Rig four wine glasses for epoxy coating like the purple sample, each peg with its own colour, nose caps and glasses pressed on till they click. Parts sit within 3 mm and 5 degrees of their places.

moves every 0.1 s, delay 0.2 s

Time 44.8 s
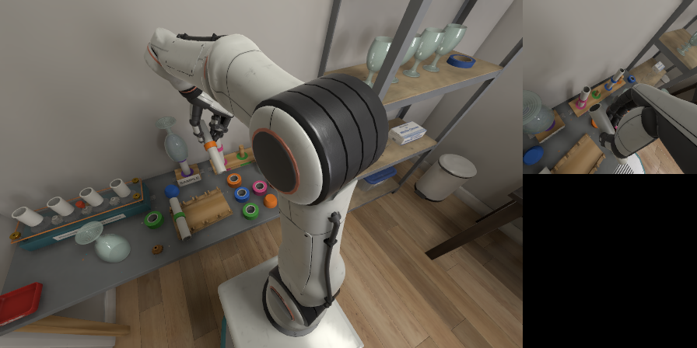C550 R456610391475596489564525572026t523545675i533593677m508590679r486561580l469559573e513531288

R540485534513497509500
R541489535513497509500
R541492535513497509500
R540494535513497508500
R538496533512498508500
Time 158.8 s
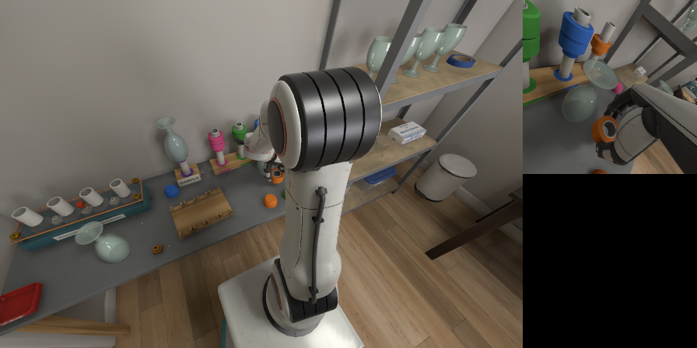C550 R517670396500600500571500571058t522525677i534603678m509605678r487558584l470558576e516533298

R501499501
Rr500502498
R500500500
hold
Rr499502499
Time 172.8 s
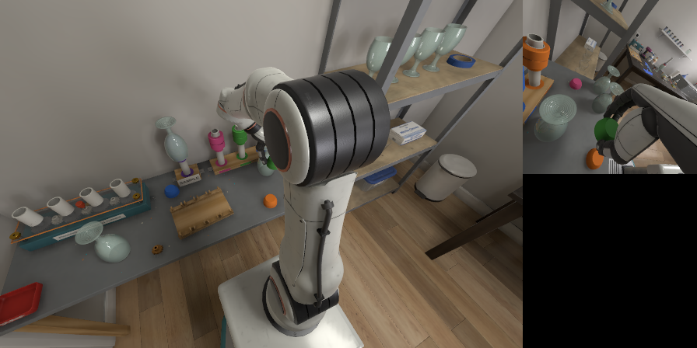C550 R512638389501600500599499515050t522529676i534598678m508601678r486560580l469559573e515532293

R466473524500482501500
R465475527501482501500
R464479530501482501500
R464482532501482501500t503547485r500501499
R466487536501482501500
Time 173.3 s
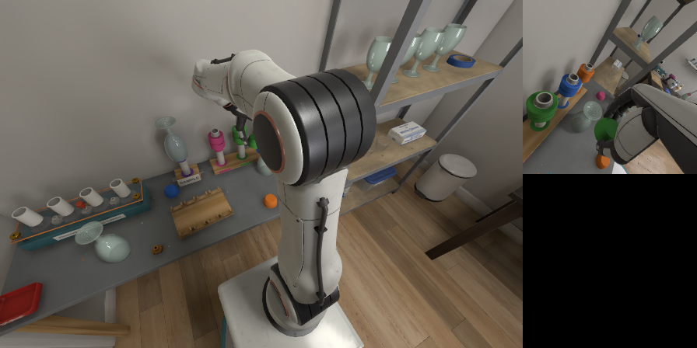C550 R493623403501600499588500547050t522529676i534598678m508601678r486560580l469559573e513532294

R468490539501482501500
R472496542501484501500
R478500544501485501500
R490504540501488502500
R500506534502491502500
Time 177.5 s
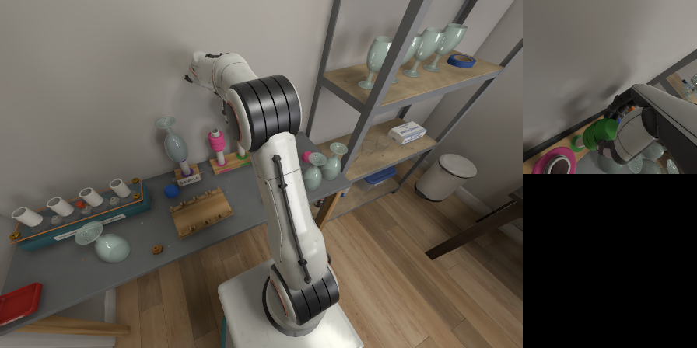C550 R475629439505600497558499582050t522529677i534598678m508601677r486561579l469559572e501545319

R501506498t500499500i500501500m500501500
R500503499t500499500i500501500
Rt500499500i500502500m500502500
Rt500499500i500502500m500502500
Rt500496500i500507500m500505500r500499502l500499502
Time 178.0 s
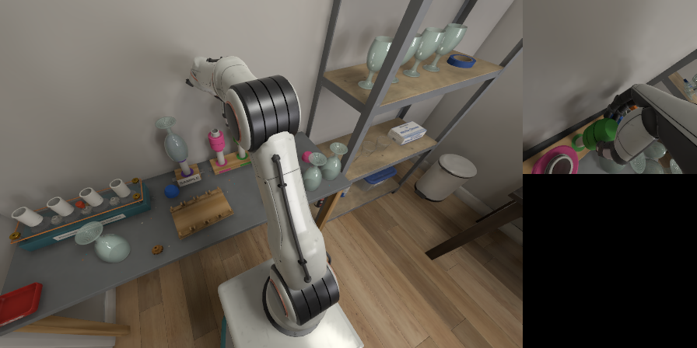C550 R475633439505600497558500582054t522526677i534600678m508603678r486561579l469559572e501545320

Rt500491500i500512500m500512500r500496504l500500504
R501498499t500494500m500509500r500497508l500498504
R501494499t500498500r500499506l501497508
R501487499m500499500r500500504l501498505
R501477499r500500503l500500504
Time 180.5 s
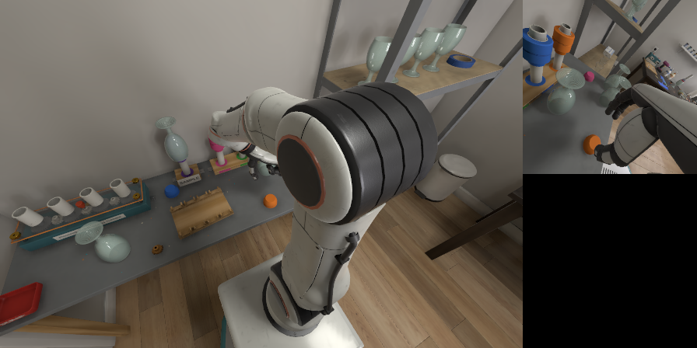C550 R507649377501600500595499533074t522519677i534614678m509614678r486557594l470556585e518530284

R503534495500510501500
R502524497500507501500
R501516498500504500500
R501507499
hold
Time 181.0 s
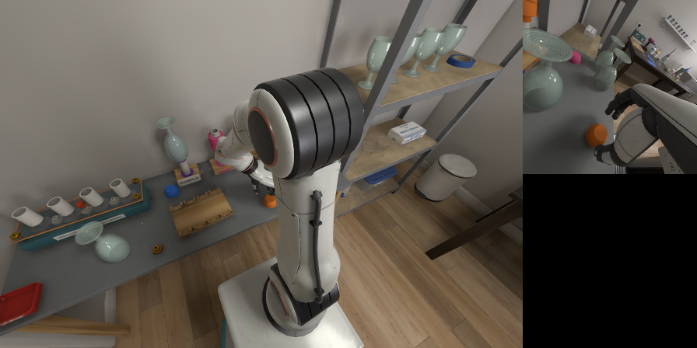C550 R510670372500600500600500510074t522519677i534614678m509614678r486557594l470556585e511533298

hold
hold
R500504500
R500509499
R501515499500501501500
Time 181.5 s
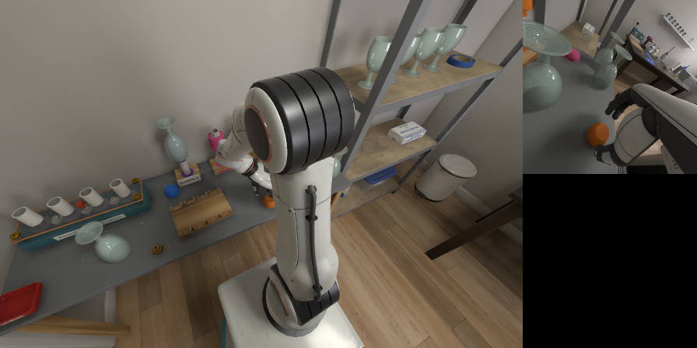C550 R510672372500600500600500509074t522519677i534614678m509614678r486557594l470556585e510534299

R501518499
R501518500
R500515500t500503500i500497500m500498500
R500511499t500505500i500495500m500495500
R500508499500500500500i500495500
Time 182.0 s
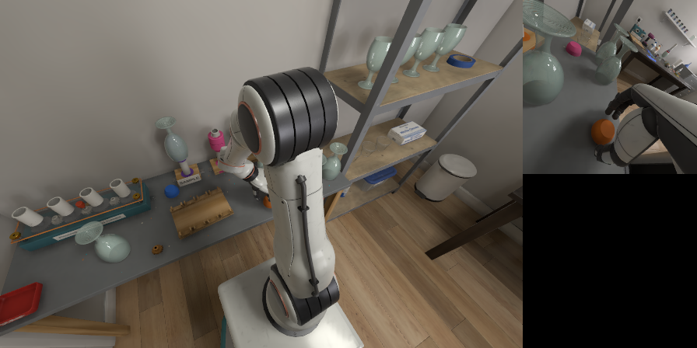C550 R510680371499600500600501508074t522519677i534614678m509614678r486557594l470556585e507536305

R501505499t499505500i500495500m500495500
Rt499504500i500495500m500496500
Rt500504500i500495500m500496500
Rt500504500i500495500m500496500
R500499500t500504500i500495500m500496500
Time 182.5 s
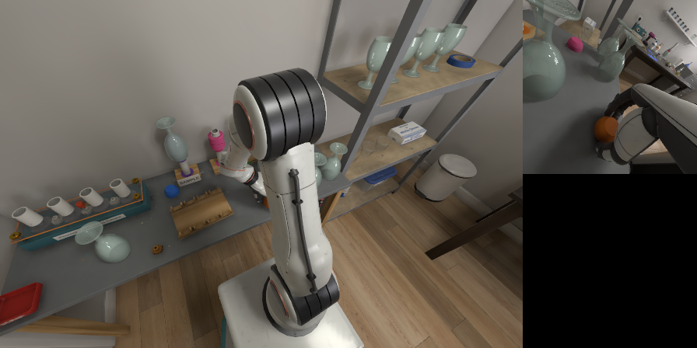C550 R510684371500600500600500508061t521525677i534606678m508607678r486557594l470556585e506538308

Rt500500499i500494500m500496500
Rt500502500i499499500m501500500
R501499500t501519496i499492498m500493498r500500498l500500498
R501494500t503538491i498485496m500486495r500500496l500500496
R500488499t505548485i497477494m499479493l501500496
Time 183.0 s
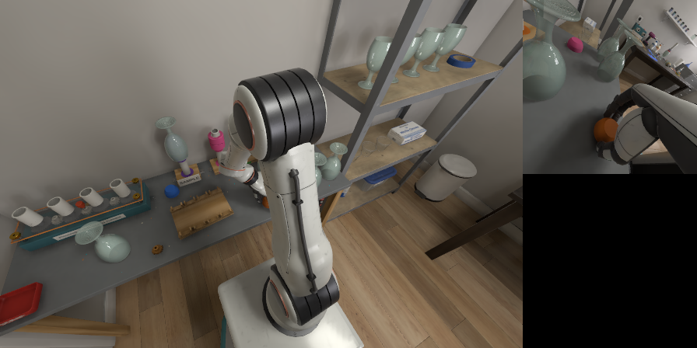C550 R510684371500600500600500508055t521525677i534601678m509603678r486557594l470556585e506538308

R500480499i497477494r500500496l501501496
R501476499t504546485i497475493m499477492r499500496l501501496
R501478500r499500496
R500484500r500501496l500501497
R500492500r500501496l500501497
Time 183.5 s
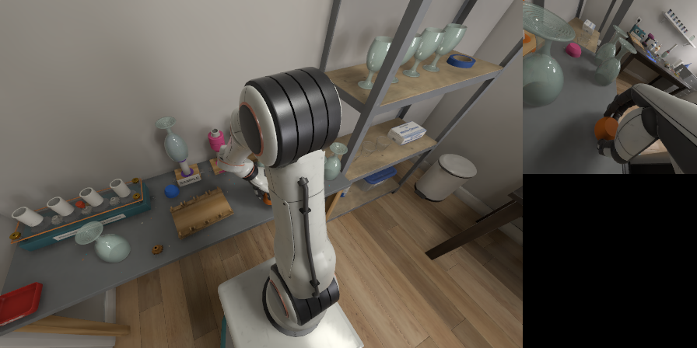C550 R510676371499600500600501508050t521531676i534601678m508603677r486557588l470556579e509535302

hold
Rr500501496l500501497
hold
R501498500
R501492500r499502498l500501499
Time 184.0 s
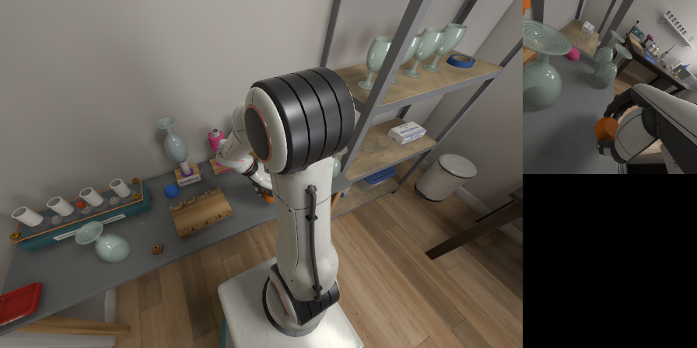C550 R510672371499600500600501508050t521531676i534601678m508603677r486558583l470558575e510534299

R501485501
R501474502
R501465505
R502457512
R503453518
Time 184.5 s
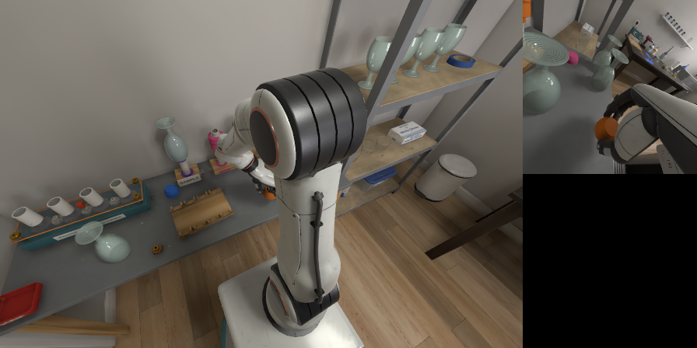C550 R510665372500600500600500508050t521531676i534601678m508603677r486560580l469559573e512533295

R505453525
R506455532500498499500
R507460538500494499500
R507465542500489500500
R509469545500486500500
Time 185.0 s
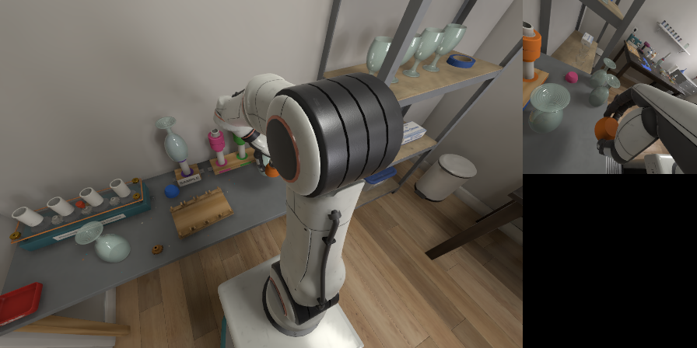C550 R512641383500600500600500509050t521531676i534601678m508603677r486560580l469559573e516531290

R510473547501484500500
R509477550502483500500
R509481551502482500500
R510484553502481500500
R510486553502481500500
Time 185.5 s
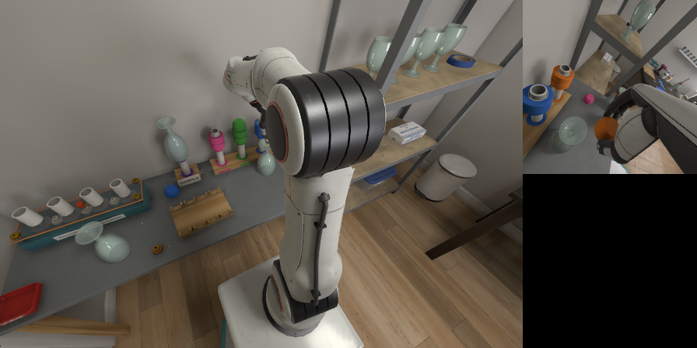C550 R516624408499600499594501534050t521531676i534601678m508603677r486560580l469559573e516533297

R510489553502481500500
R510492554502482500500
R510495554503483500500
R510498552503484500500
R509501547503486500500
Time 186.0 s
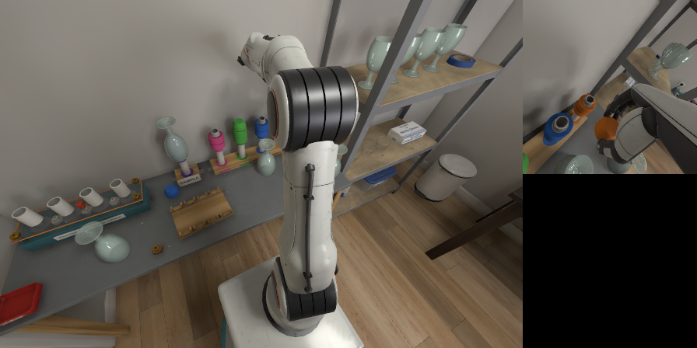C550 R522618437500600497576502565050t521531676i534601678m508603677r486560580l469559573e516538312

R507503539503489501500
R506505528502493501500
R504506517502496500500
R501504508
hold
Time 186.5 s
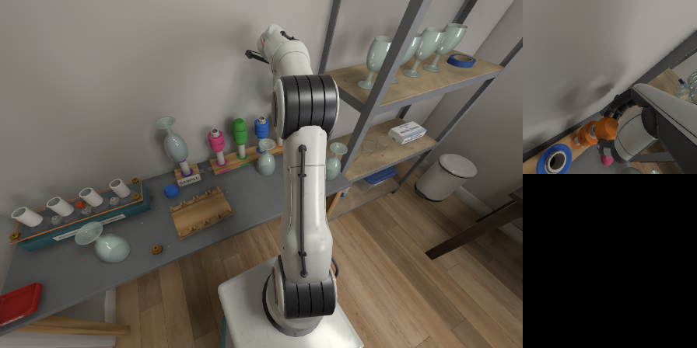C550 R526619460500600498559502581050t521531676i534601678m508603677r486560580l469559573e518548328

hold
hold
hold
R499505498501500501500
R498510497500500502500
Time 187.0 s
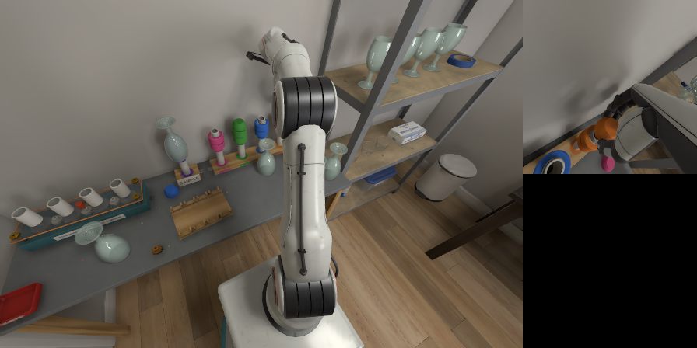C550 R526620462500600500558500582050t521531676i534601678m508603677r486560580l469559573e518549329

R499514497
R500515498
R500515499
R500512499
R500510499
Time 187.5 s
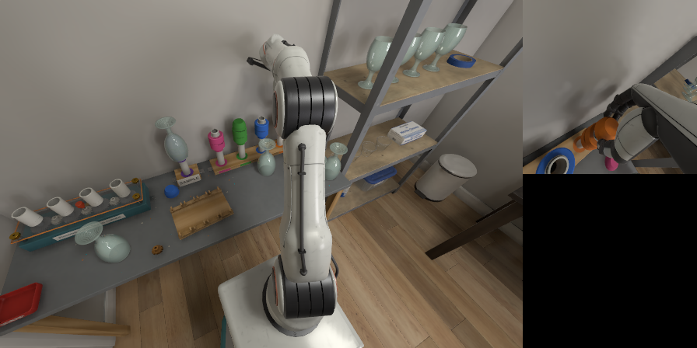C550 R526626462499600499558501582050t521531676i534601678m508603677r486560580l469559573e518549329

R500509499
R500509499
R500507499
R500507499
R500508498
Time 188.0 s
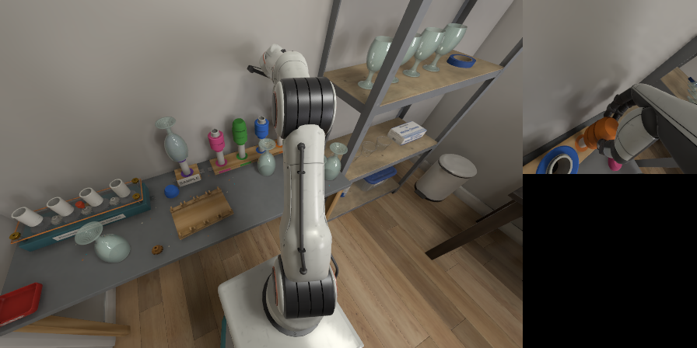C550 R526633462499600499558501582050t521531676i534601678m508603677r486560580l469559573e518549331

R500510498
R499512498
hold
hold
R500508498
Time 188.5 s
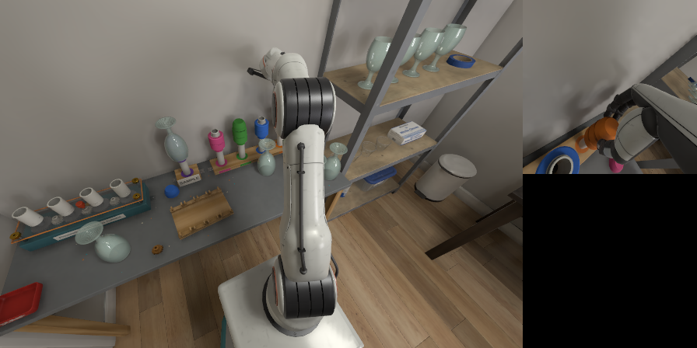C550 R526634463499600501558500582050t521531676i534601678m508602677r486560580l469559573e518549331

R500503498
R500498498
R500492498
R500488498
R500486498
R500491498
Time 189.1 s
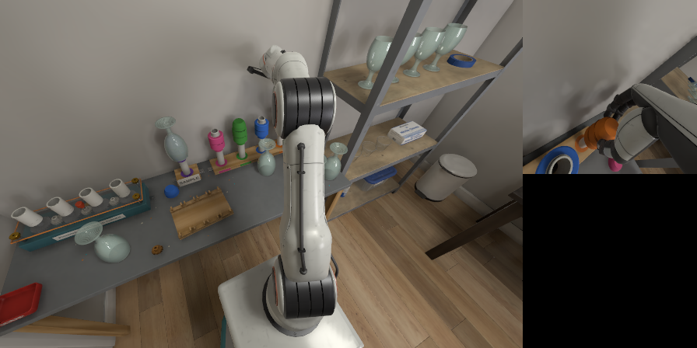C550 R526632462499600500558501582050t521530676i534601678m508602677r486560580l469559573e518549330

R499496499
hold
hold
hold
hold
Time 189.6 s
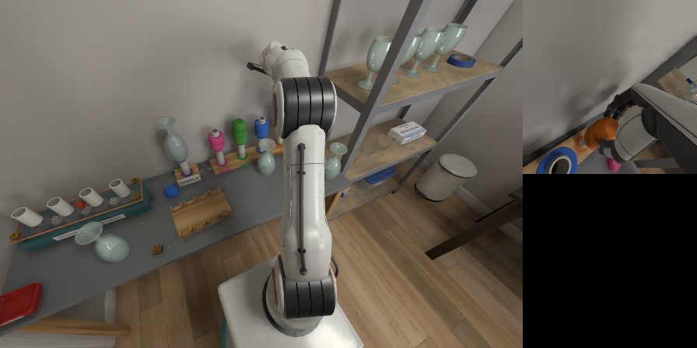C550 R526629462499600500558501582050t521530676i534601678m508602677r486560580l469559573e518549330

R500498498
R500498497
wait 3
R500502499
R500506499t503536490i497482496m500483495r500501499
R500508498t501512498i499494499m500494499
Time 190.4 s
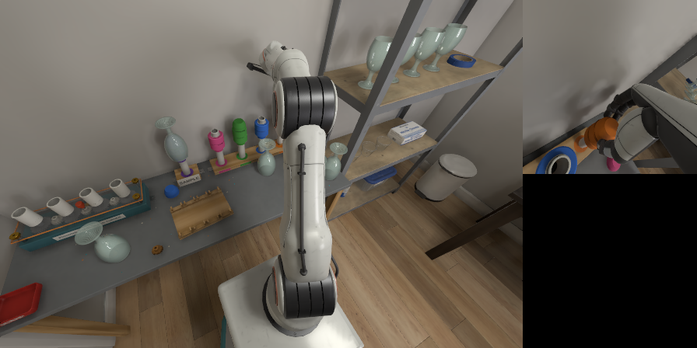C550 R526629462499600500558500582050t521530676i534601678m508602677r486560580l469559573e518548329

R499506498t500499500i500501500m500501500r500499500
R499503498t500499500i500501500m500501500r500499500
Rt500499500i500502500m500502500
Rt500499500i500502500m500502500
Rt500494500i500505500m500505500r500500502l500499502
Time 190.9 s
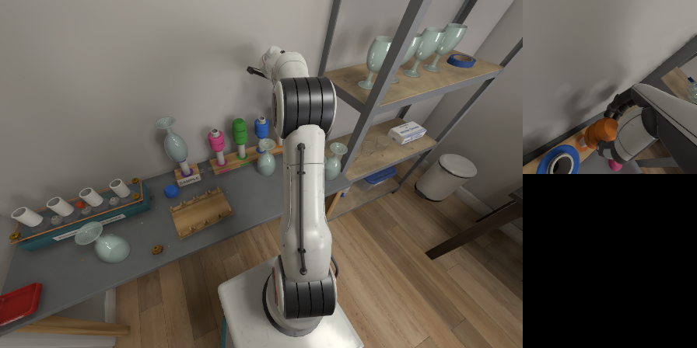C550 R525633461499600500558501582055t521528677i534603678m508604677r486559580l469559573e518549330

Rt500490500i500510500m501512500r500497504l500500504
R501498499t500493500i499508500m501509500r500498508l501497507
R500492499r500499506l501499504
R500486499t500501500m500499500r500500504l502496505
R502480498m500497500r500500503l501498504
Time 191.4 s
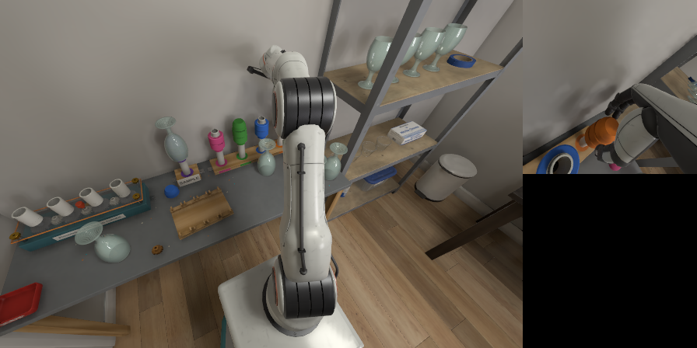C550 R526632461499600499558501582074t521519677i534612678m509616678r486557586l469557578e518549330

R505480496t500499500i500501500m500499500r500500503l501498504
R513489491500501500500r500500503
R522503485500502500500i500501500r500500503l500500502
R530516480500503500500r500500503l500501502
R535524476500503500500
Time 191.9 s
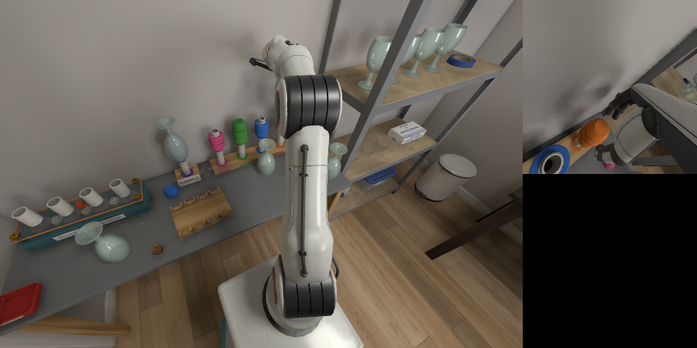C550 R530625459499600500559501581074t521519677i534613678m509614678r486557591l470555583e519547327

R536531475500504500500
R535535476500505499500
R533538478500505499500
R530539479500505499500
R527543481500505499500
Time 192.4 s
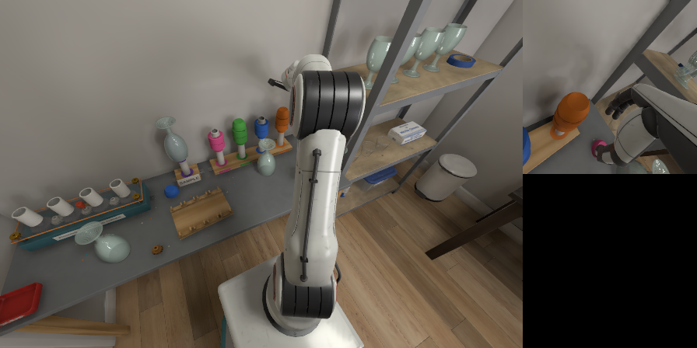C550 R548641447499600500564501577074t521519677i534614678m509614678r486557594l470556585e524543321

R522545484500504499500
R516542488500503499500
R509536492500503499500
R505526496
R502518498
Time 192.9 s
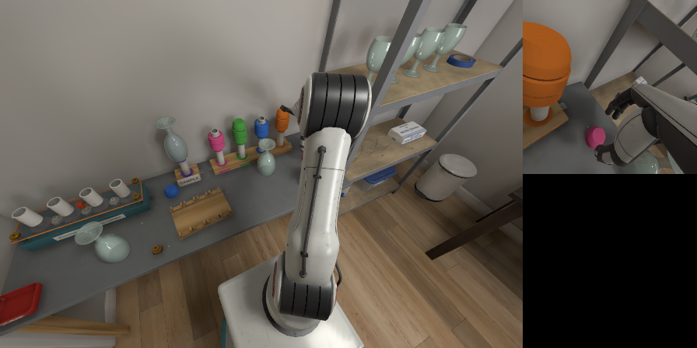C550 R560665439499600500570501572074t521519677i534614678m509614678r486557594l470556585e529545324

R500507499
hold
R500498499
R500499499500501500500
R500499499
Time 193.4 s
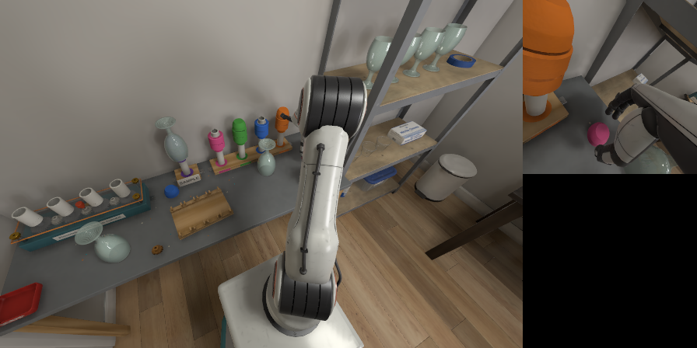C550 R561672438500600500570500571074t521519677i534614678m509614678r486557594l470556585e529548328

hold
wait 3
R500498500
hold
hold
hold
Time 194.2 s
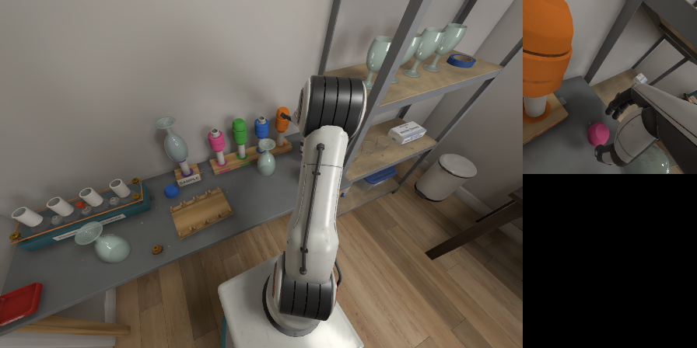C550 R561672439500600500571500570074t521519677i534614678m509614678r486557594l470556585e529548328

R500503499
R500508499
R500515499
R500518499501499500500
R500517499
R500514498t501503500i500497500m500498500
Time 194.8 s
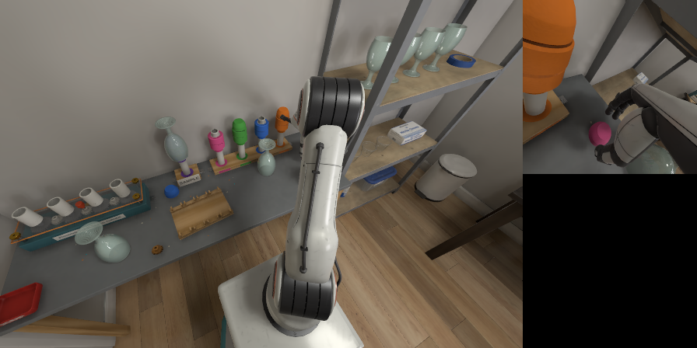C550 R561675439500600500571500570074t521519677i534614678m509614678r486557594l470556585e530549330

R500512498t501505500i500495500m500495500
R500508499i500495500
R500504499t500505500i500495500m500495500
Rt500504500i500495500m500496500
Rt500504500i500495500m500496500
